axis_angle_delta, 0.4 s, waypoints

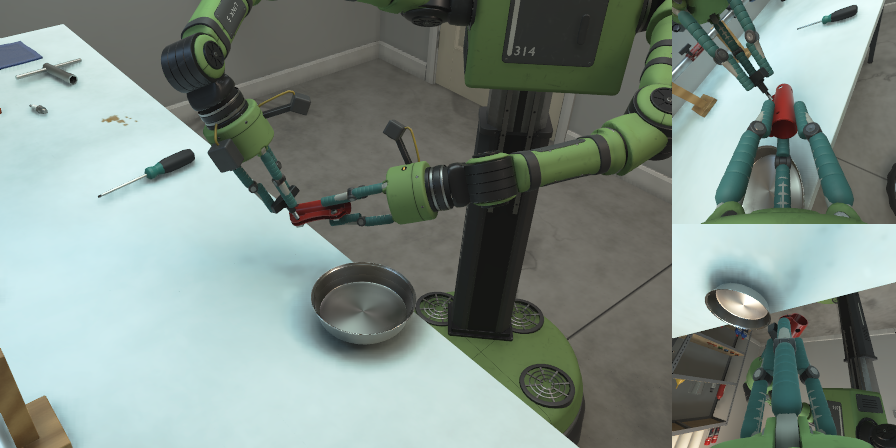R 489 -403 144, -2 45 -89, -63 -70 -34, 24. L 472 -327 122, -8 -94 -34, -100 8 0, 27. Camera 1285 -219 712, -79 -10 -60, -13 99 0

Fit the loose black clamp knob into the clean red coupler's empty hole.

right position: 0.1 0.0 -0.5; rotation: -0.59 -0.75 -0.29 0.9; gripper: 0.1
left position: 0.0 0.0 0.1; rotation: -0.99 -0.14 -0.05 0.1; gripper: 0.0
